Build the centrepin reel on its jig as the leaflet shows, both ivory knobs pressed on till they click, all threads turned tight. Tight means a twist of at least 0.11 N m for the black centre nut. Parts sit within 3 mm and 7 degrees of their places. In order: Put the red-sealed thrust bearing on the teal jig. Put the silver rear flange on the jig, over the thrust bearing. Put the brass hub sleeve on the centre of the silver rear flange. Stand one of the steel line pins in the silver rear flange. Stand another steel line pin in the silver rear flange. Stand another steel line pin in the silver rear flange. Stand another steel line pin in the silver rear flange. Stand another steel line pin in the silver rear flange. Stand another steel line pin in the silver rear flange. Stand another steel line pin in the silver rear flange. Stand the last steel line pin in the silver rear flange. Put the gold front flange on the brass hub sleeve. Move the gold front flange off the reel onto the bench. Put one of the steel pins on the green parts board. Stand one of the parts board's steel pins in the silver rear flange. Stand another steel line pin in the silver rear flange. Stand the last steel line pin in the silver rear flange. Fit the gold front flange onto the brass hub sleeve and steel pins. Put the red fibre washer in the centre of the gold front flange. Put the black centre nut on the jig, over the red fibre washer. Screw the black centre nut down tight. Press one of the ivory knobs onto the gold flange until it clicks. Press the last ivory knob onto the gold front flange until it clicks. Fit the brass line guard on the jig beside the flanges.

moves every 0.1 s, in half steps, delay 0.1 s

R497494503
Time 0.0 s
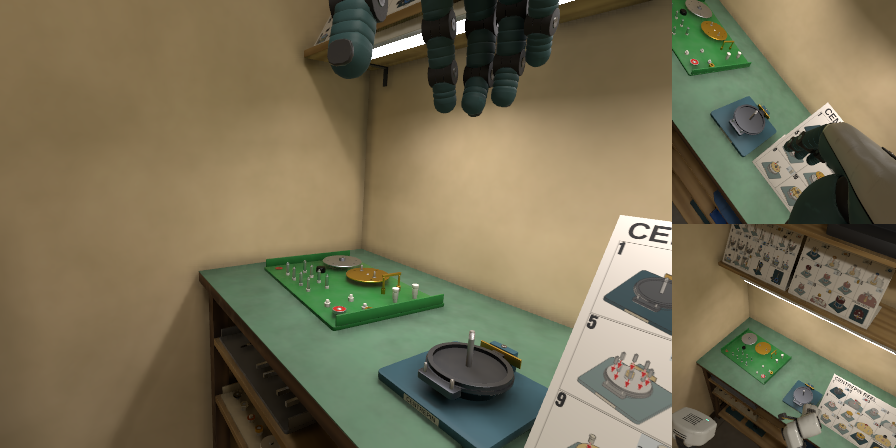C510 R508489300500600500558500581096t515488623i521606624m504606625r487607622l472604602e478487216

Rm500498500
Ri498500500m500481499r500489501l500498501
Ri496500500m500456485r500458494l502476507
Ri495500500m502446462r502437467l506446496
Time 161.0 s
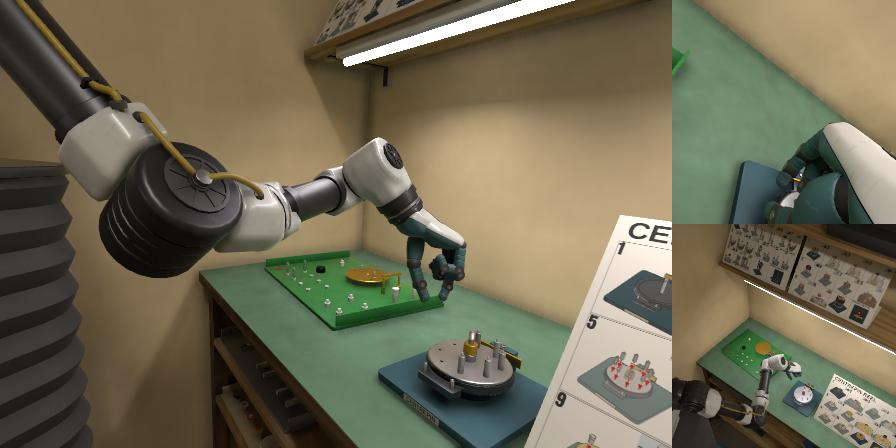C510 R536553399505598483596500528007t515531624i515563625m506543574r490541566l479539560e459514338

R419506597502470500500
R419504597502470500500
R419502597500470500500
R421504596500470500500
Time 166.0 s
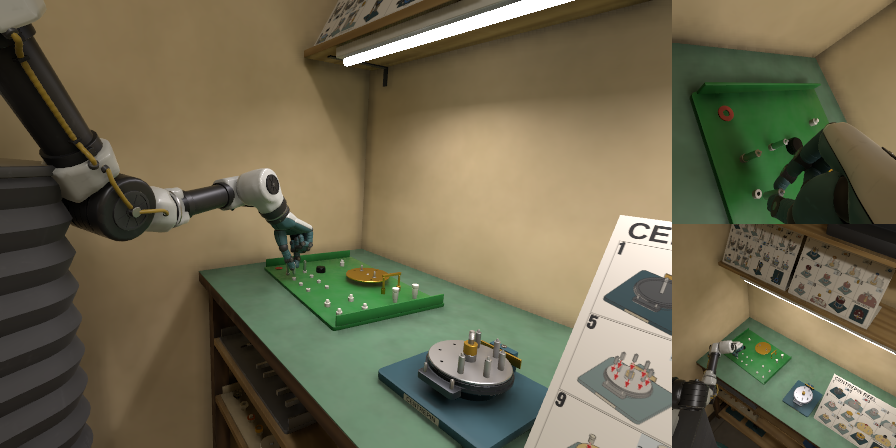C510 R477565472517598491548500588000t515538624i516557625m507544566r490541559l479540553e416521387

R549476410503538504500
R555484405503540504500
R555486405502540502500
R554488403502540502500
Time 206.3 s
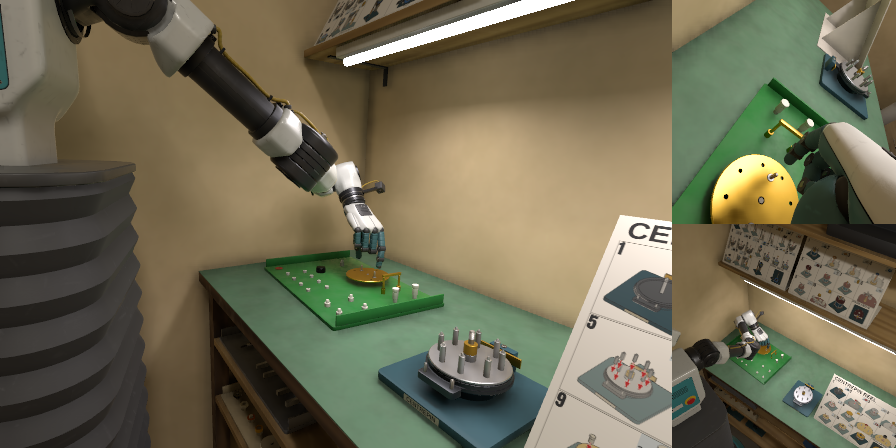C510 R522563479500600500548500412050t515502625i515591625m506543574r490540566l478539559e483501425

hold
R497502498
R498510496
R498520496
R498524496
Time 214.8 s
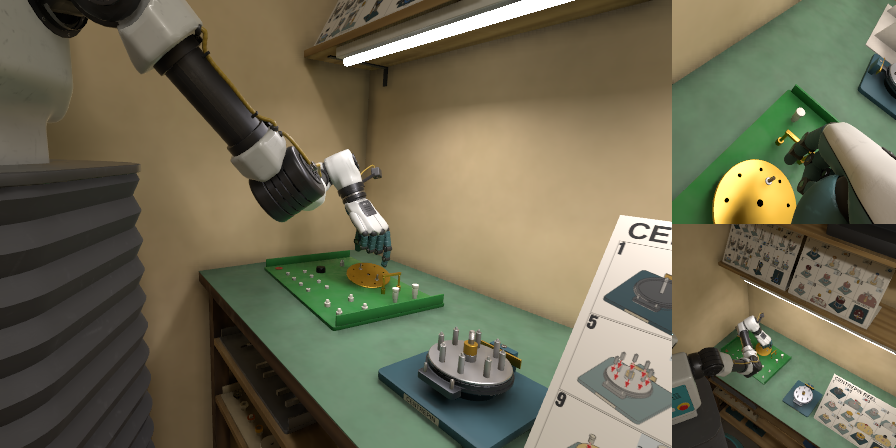C510 R522560476499596526565521427050t515502624i515591625m506543574r490540566l479539560e477512405

R498510499
R499504497
hold
R498498499
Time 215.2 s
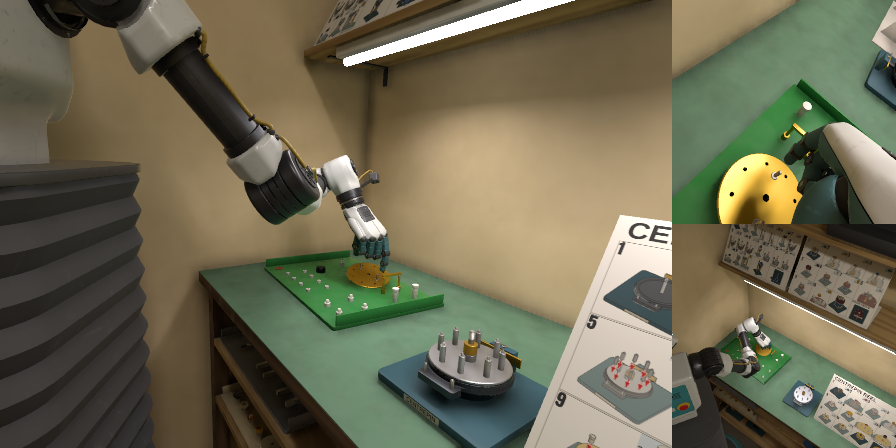C510 R522562476499596527566521428050t515502624i515591625m506543574r490540566l479539560e476513405

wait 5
R499496497
hold
hold
hold
R499502497501500503500
R499508497500500504500
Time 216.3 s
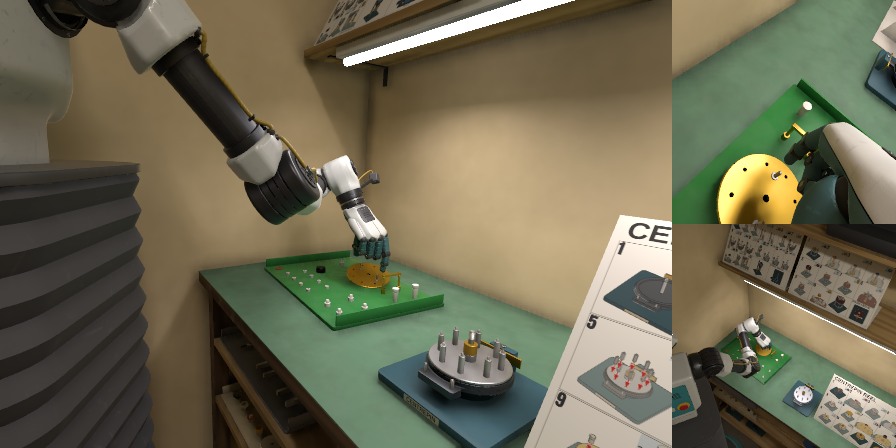C510 R522562476499596527566521428050t515502624i515591625m506543574r490540566l479539560e476513405

R501518498500498506500
R500524500
R498524499
R496518499
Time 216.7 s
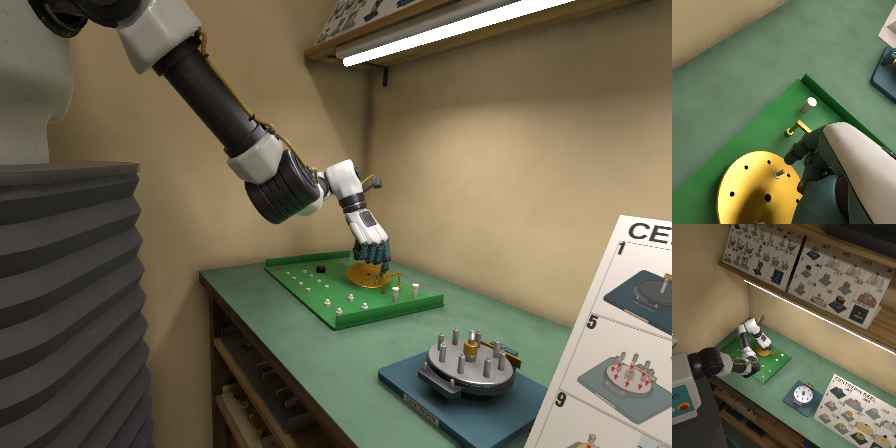C510 R522567475496596527566523428050t515502624i515591625m506543574r490540566l479539560e476513406

R498508499
hold
hold
Rt500505500i500494500
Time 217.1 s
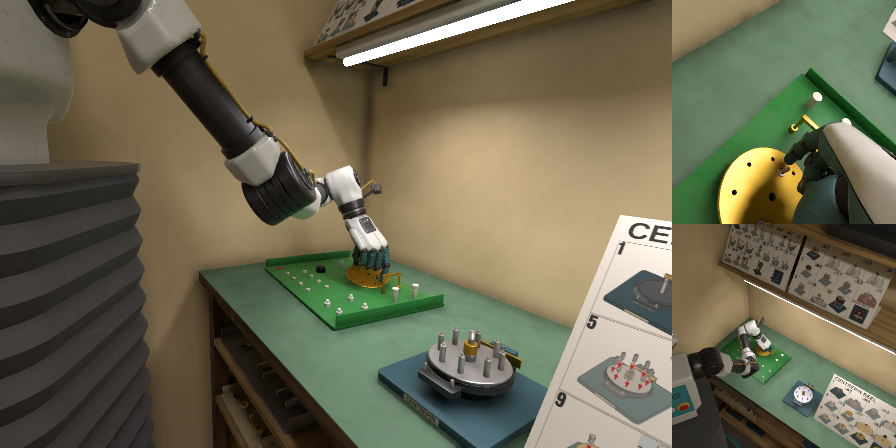C510 R522569475496596527566523428050t515502624i515591625m506543574r490540566l479539560e475513406

Rt500502500i500498500
Rt501507500i501494500m500500498r500501499l500500499
Rt500504500i500495500m499500500r500501500l501500500
Rt500504500m500500501r500500501l501500500
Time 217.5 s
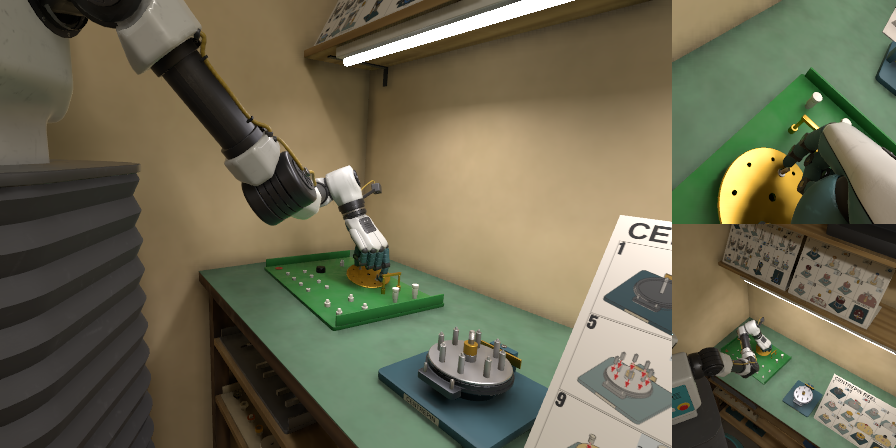C510 R522569475496596527566523428041t515508624i515585625m506543573r490541565l479539559e475513406

Rt500504500i499500500m500500501
Rt500503500i500497500
Rt501507500i501491500m500500497r500500497l500500498
Rt501508500i501488500l500500497
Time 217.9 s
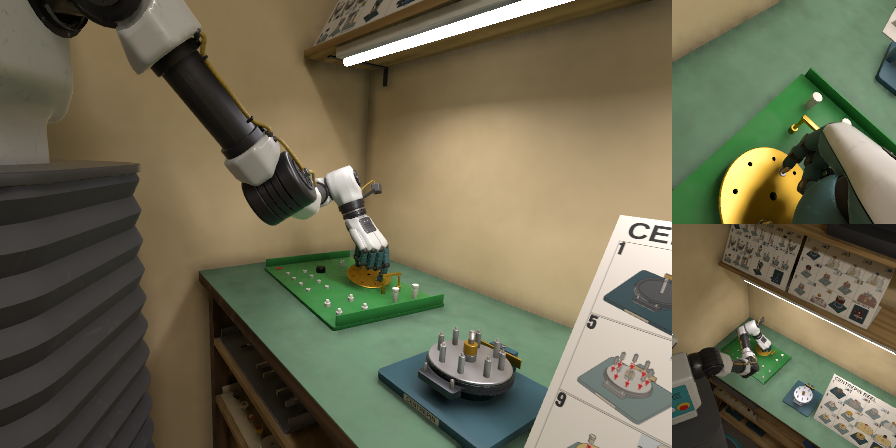C510 R522569475496596527566523428039t515509624i515584626m506543574r490540566l479539559e475513406

Rm500500497r500500497
Rt500510499i501490499m500500497r500500497l501500497
Rt500511499m500500497r500500497
Rm500500497r500500497l500500498
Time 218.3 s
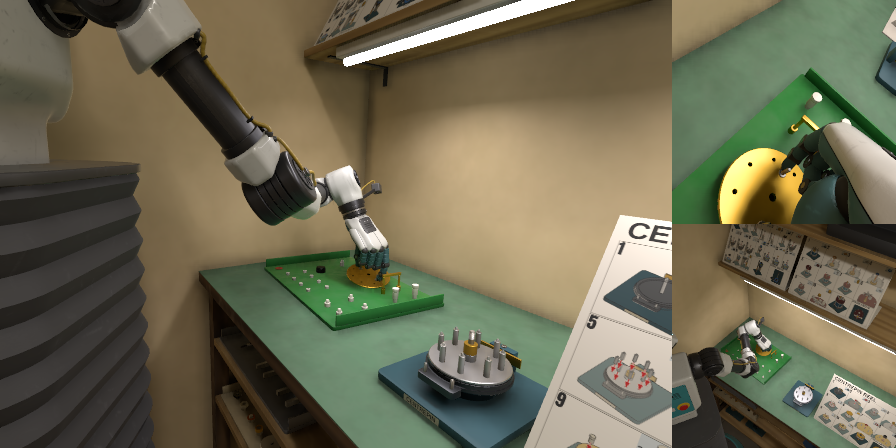C510 R522569475496596527566523428039t515510624i515583625m506544569r490540561l479539555e475513406

Rm500500497r500500497l500500498
R498492499
R498484499m500500497r500501498l500501498
R498474499498500499500
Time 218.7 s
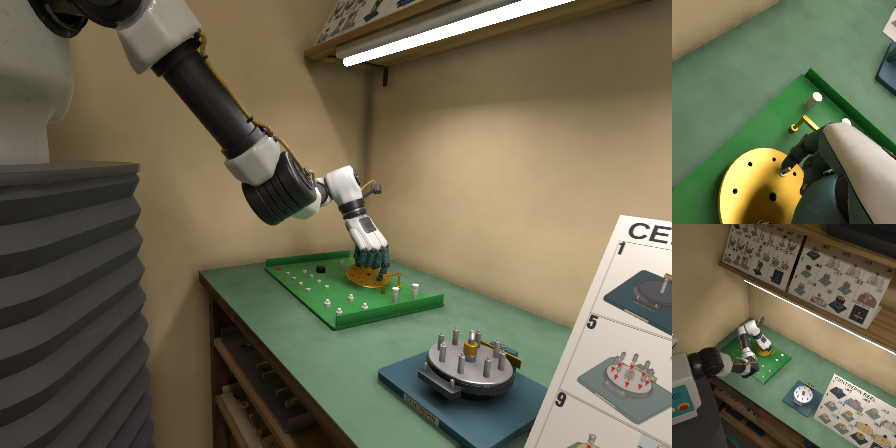C510 R522568476496596527566523428038t515510624i515583625m506544566r490540558l479540553e475513406

R498470499496500500500m500500497r500501498
R497464501487500499500
R497460501480500497500m500501499r499501499l500501499
R496456505472500495500
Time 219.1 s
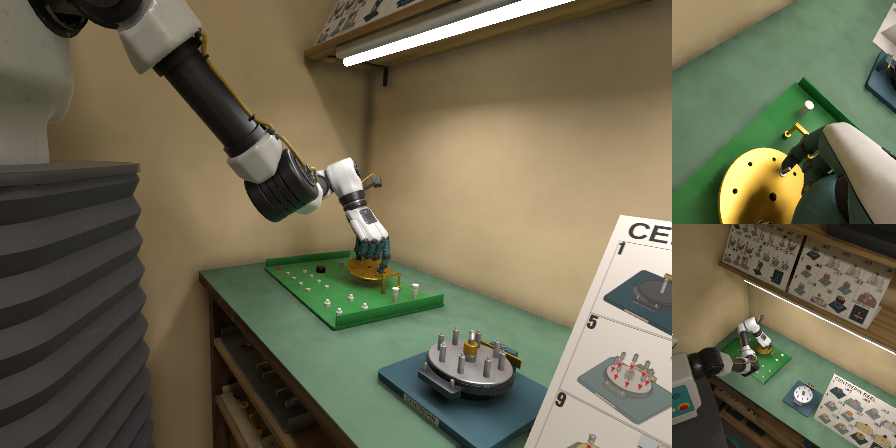C510 R522562475496598520566517427038t515510624i515583625m506544563r490541557l479541552e475512410

R496452505470500495500
R496458505474500494500m500501499r500502499l500501499
R497468501481500495500
R496482499488500498500
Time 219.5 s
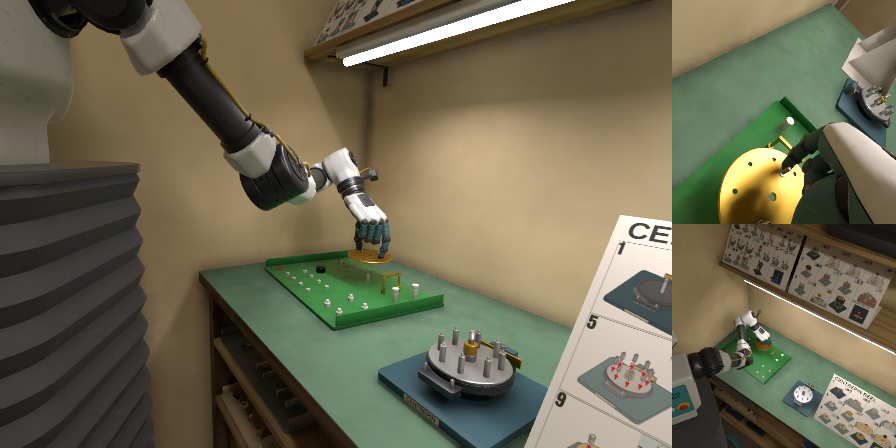C510 R522555476500600502566502425039t515510624i515583625m506545562r490543556l478542551e470509420

hold
hold
R499494497
hold
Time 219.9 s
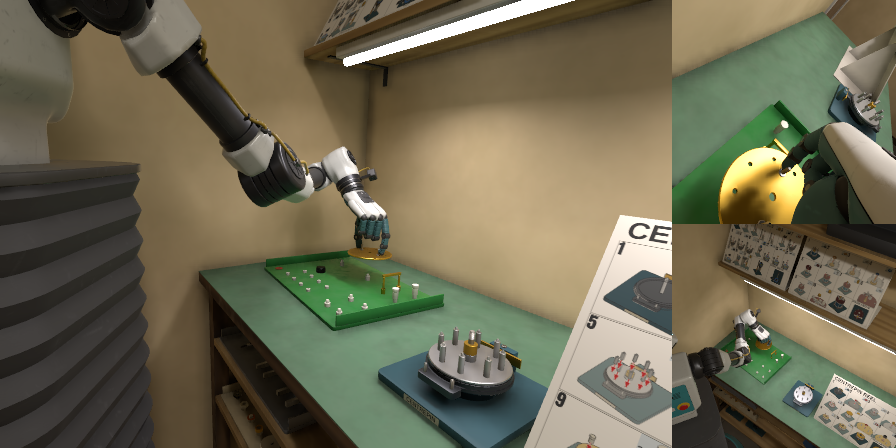C510 R522554476500600500566500425039t515510624i515583625m506545562r490543556l478542550e469509422

hold
R499486497
R499476497
R499470497
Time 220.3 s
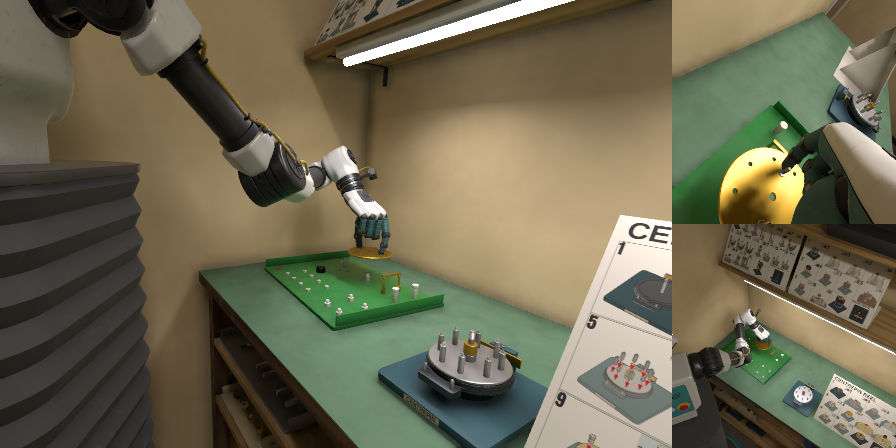C510 R522553476500600500566500425039t515510624i515583625m506545562r490543556l478542550e470508421

R498472499
R499480497
hold
hold
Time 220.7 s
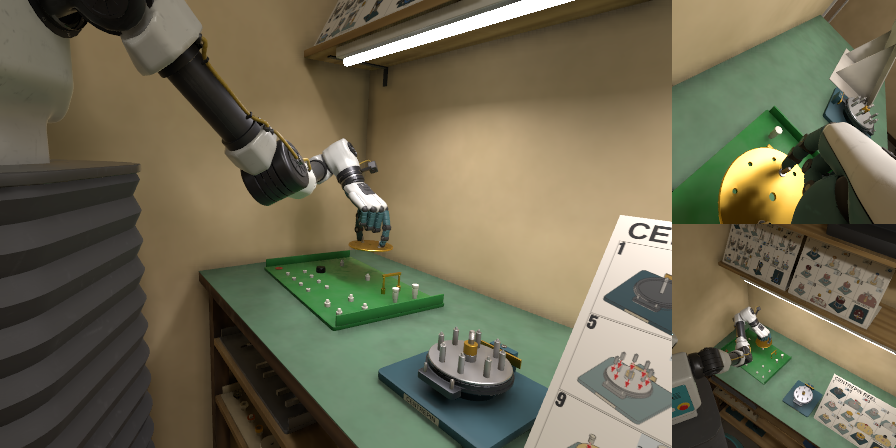C510 R522549476500600500566500425039t515510624i515583625m506545562r490543556l478542550e471508421

R496496499
hold
hold
B500500499
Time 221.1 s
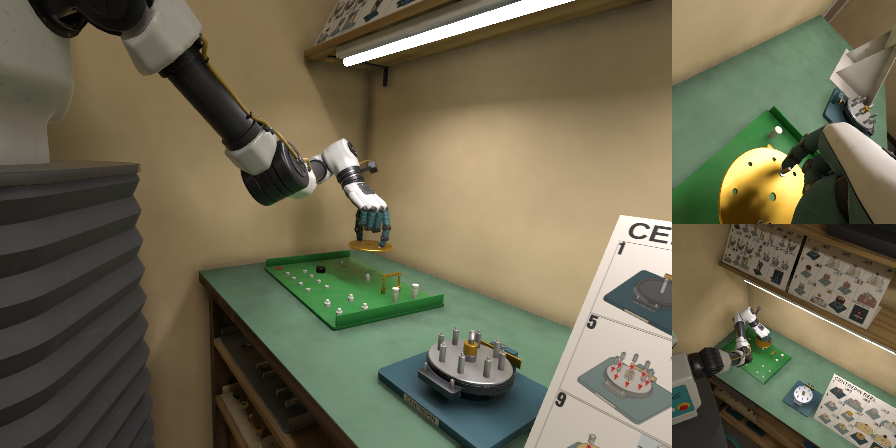C510 R522549476500600500566500425039t515510624i515583625m506545562r490543556l478542550e471508421

B498502491
B496506477
B493510461
B491513447
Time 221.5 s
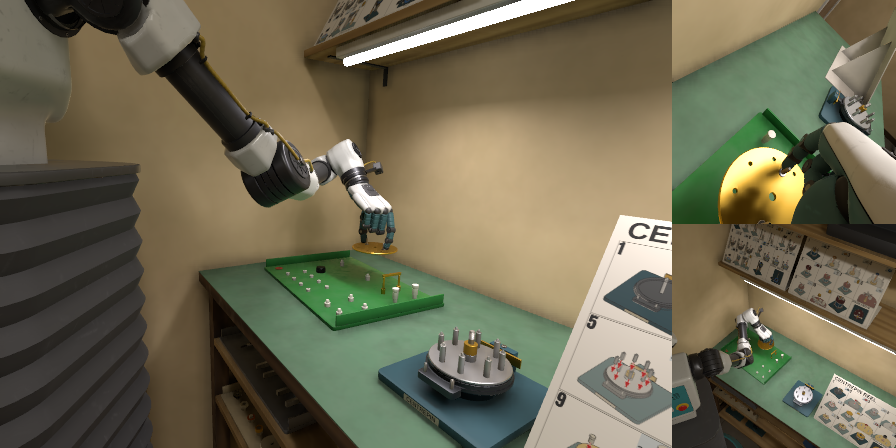C510 R526550466500600500561500421039t515510624i515583625m506545562r490543556l478542550e471508414

B489515436
B488517429
B487518428
B488518430
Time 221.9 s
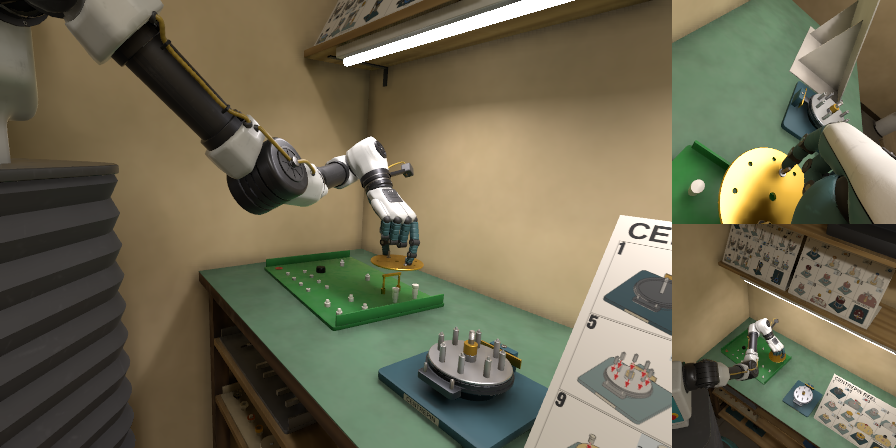C510 R534549431500600500545500411039t515510624i515583625m506545562r490543556l478542550e471508391

B489516437
B491513448
B493509461
B496505479
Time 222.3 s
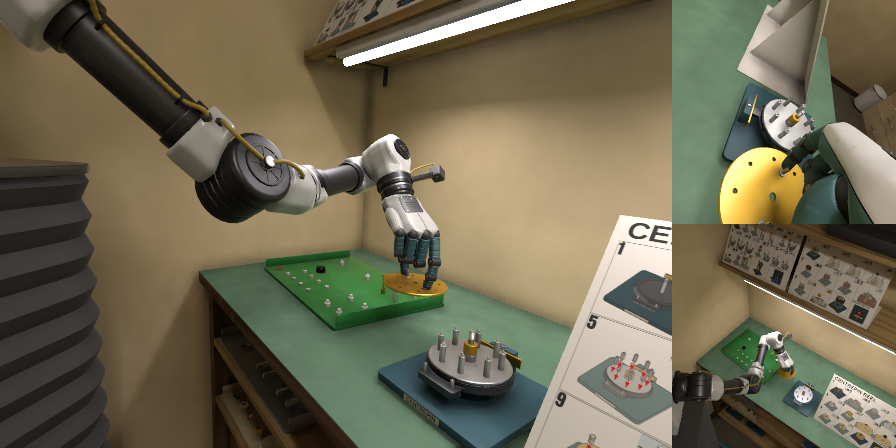C510 R535549403500600501531500405039t515510624i515583625m506545562r490543556l478542550e467508374

hold
hold
hold
hold
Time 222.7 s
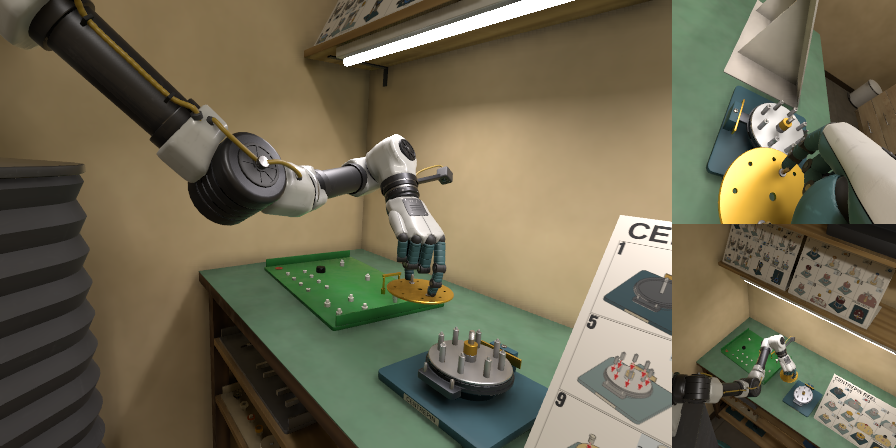C510 R536550401500600500530500404039t515510624i515583625m506545562r490543556l478542550e467508372

hold
hold
hold
hold
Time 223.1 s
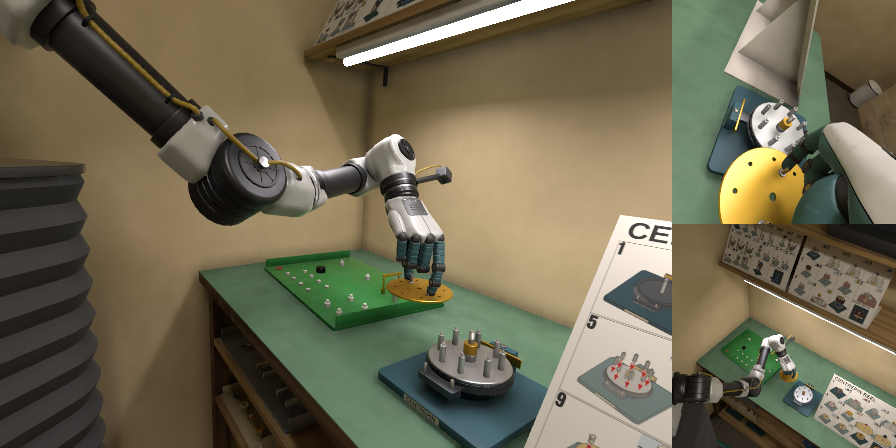C510 R535549401500600500530500404039t515510624i515583625m506545562r490543556l478542550e466508373

hold
R504494492500498500500
R513492481500496500500
R530490462500492500500
R543490446500490500500
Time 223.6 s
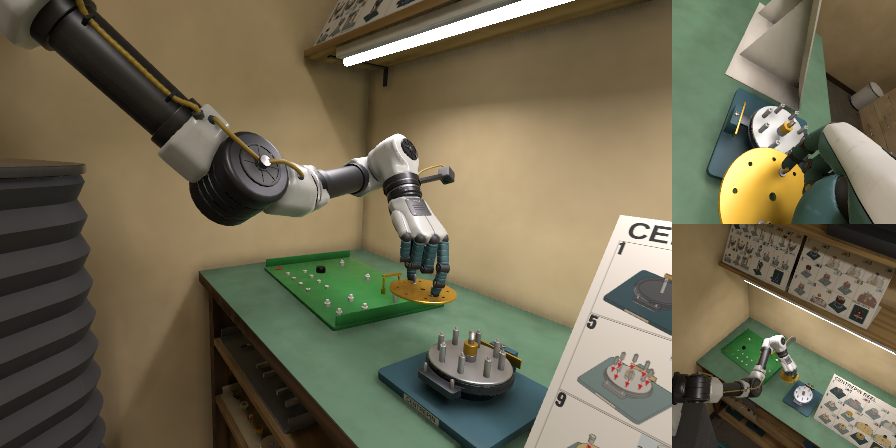C510 R538549398500600500532500405039t515510624i515583625m506545562r490543556l478542550e468507370

R554488429500486500500
R558486417500482498500
R547482405500476498500
R529480404500474498500
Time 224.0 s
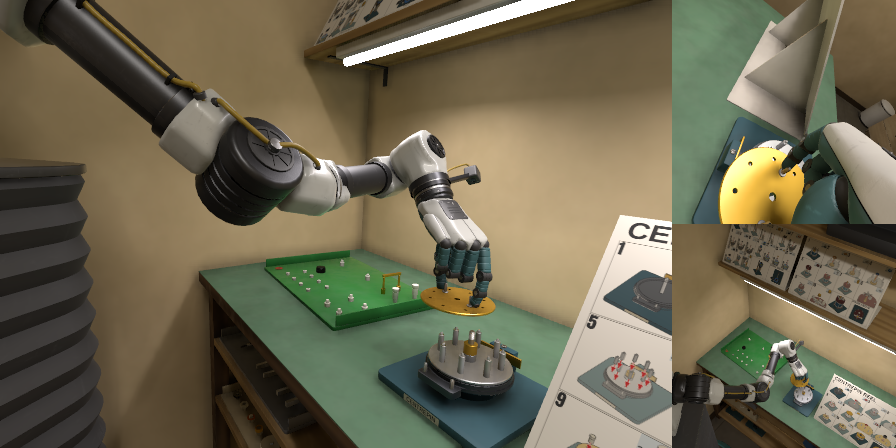C510 R549548383500600500543500410039t515510624i515583625m506545562r490543556l478542550e474503354

R500486418500474500500
R475496441500478500500
R468508468500484500500
R481514487
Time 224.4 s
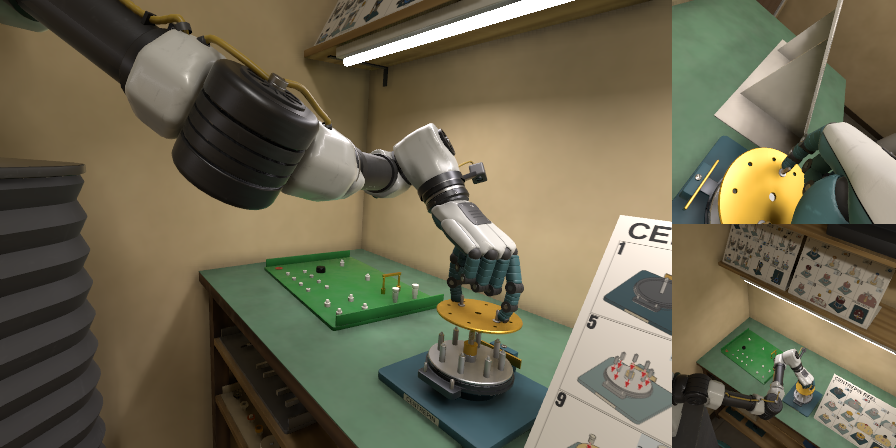C510 R547547370501600500556499417039t515510624i515583625m506545562r490543556l478542550e479493330

R494512500
R498508504
hold
R498498498
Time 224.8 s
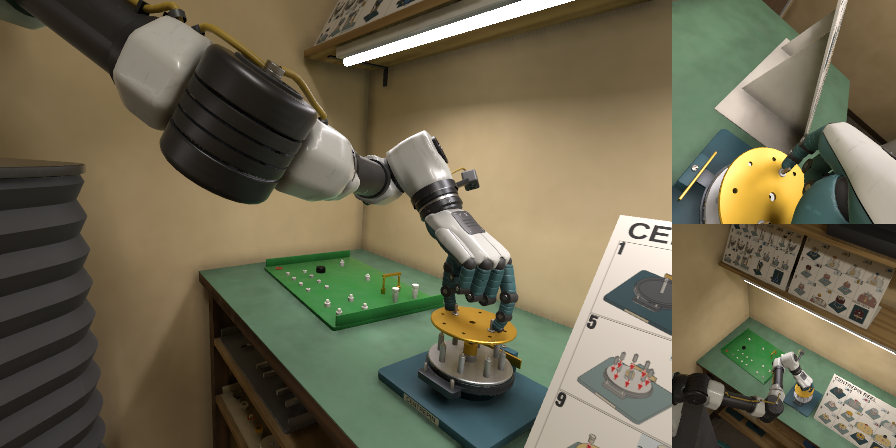C510 R547550370500600500557500418039t515510624i515583625m506545562r490543556l478542550e478494330

hold
hold
hold
hold
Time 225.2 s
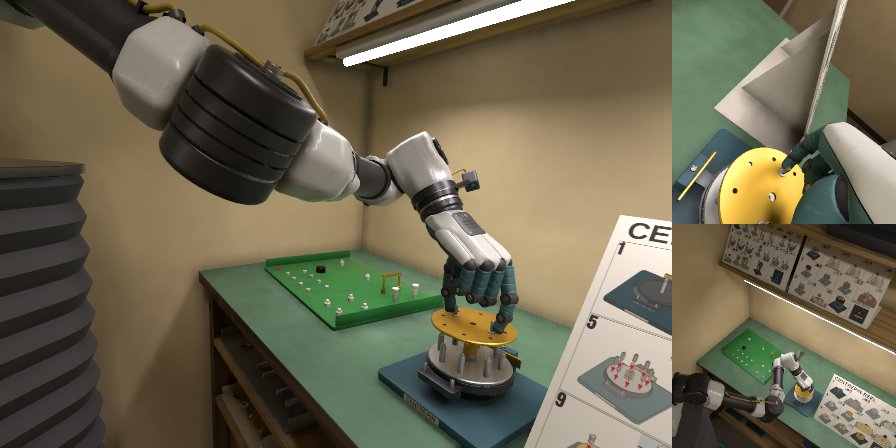C510 R547550370500600500557500418039t515510624i515583625m506545562r490543556l478542550e478494329

R498498502500502502500
R498500502500504502500
R498502502
R498502500
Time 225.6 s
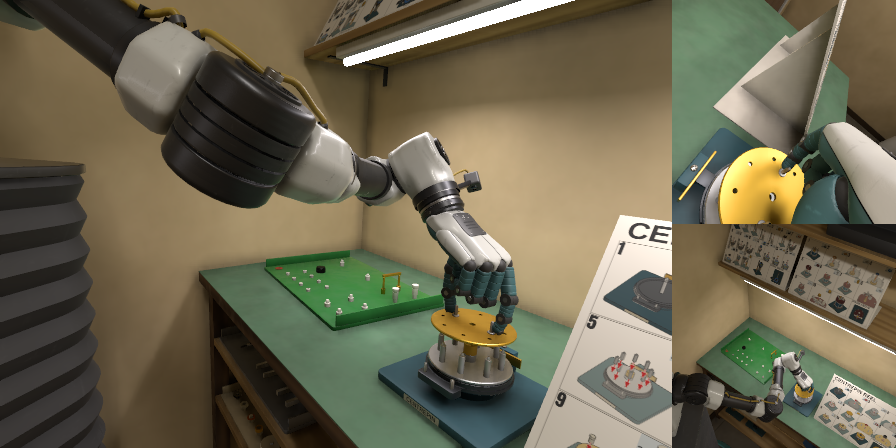C510 R547550370499600500555500417039t515510624i515583625m506545562r490543556l478542550e477495331

R498504500
R498506500
R496508500
R496508500
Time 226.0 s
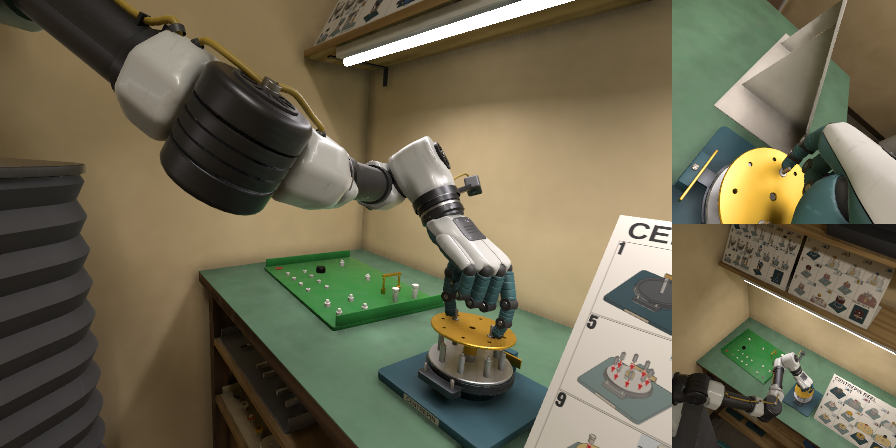C510 R547552370500600500555500417039t515510624i515583625m506545562r490543556l478542550e477496332

R496512500
R498496500500500500500
hold
hold
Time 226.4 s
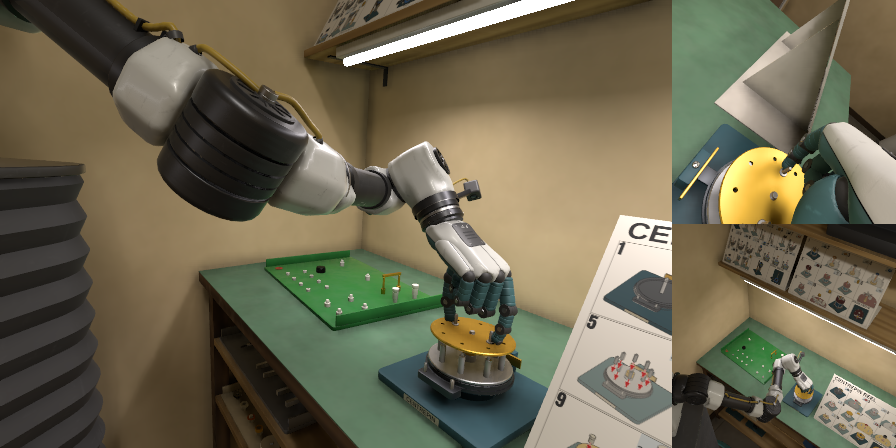C510 R547552370500600500555500417039t515510624i515583625m506545562r490543556l478542550e477497332

hold
R496496500
hold
hold
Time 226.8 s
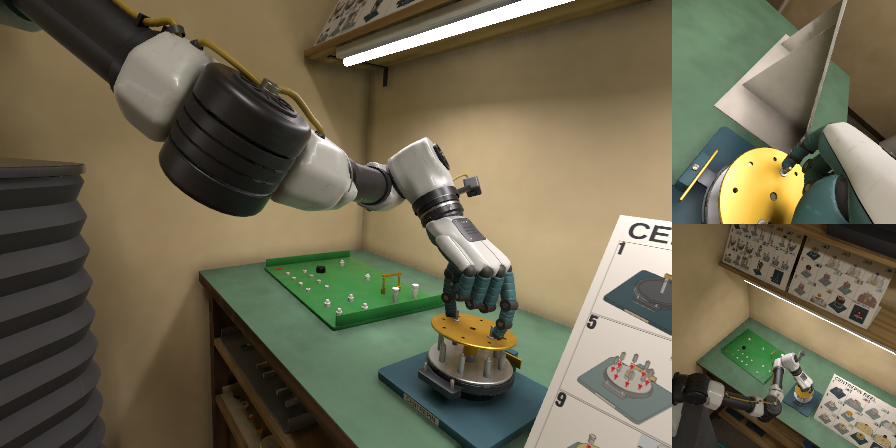C510 R547552370500600500555500417039t515510624i515583625m506545562r490543556l478542550e477496332

R496500500
R496504500
R496506500
R498506502
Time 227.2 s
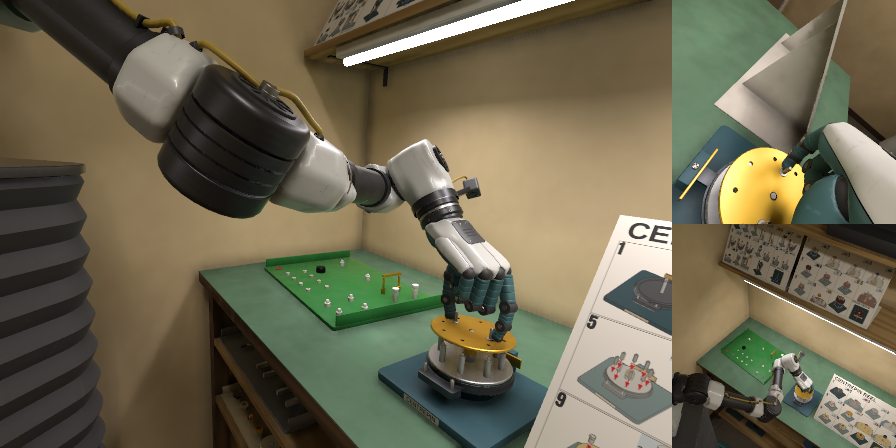C510 R547553370500600500555500417039t515510624i515583625m506545562r490543556l478542550e476497332

R498506502
R498506502
R498506502
R498506502
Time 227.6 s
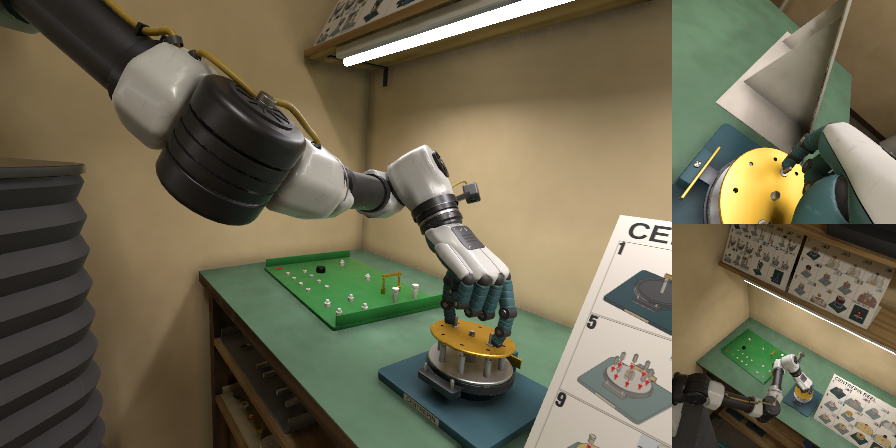C510 R547555370500600500555500417039t515510624i515583625m506545562r490543556l478542550e475499333

R496510500
R496512500t502509500
R498498500
hold
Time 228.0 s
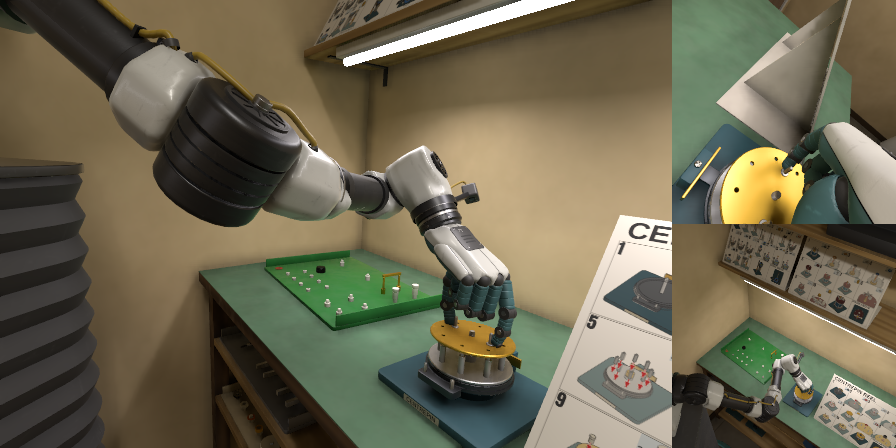C510 R547555370500600500555500417039t515511624i515584625m506545562r490543556l478542550e475499333

hold
hold
Rt500508499i500494500
hold
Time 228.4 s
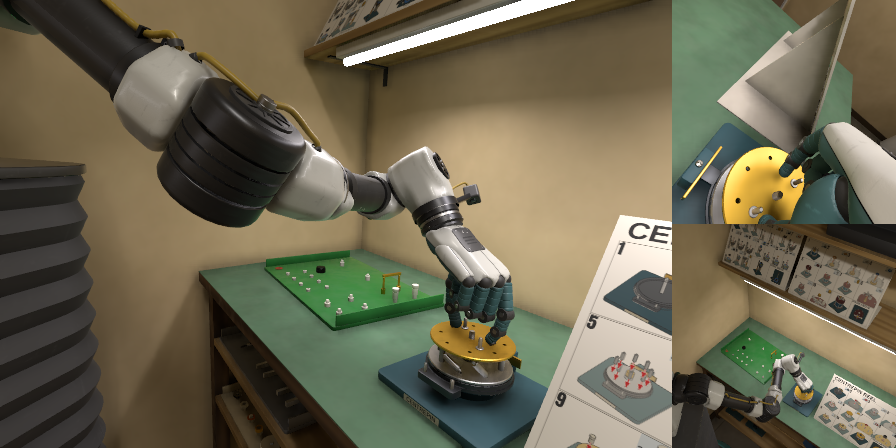C510 R547555370500600500555500417024t516520624i516572625m506545562r490543556l478542550e475499333

Rt499493500i499508500m500498512r500497510l501497509
hold
hold
Ri500503500
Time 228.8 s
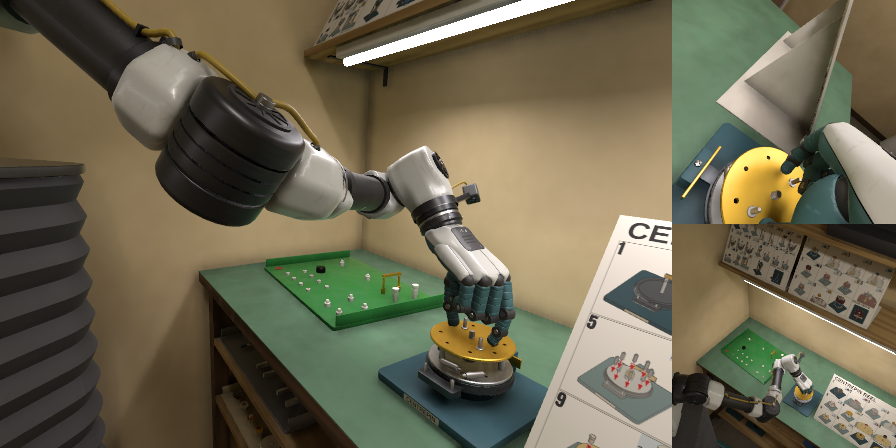C510 R547555370500600500555500417032t515514624i515580625m506543574r490540565l479539559e475499333

Rt500493500i500507500r500500501
R496496500t500489500i500511500
hold
hold
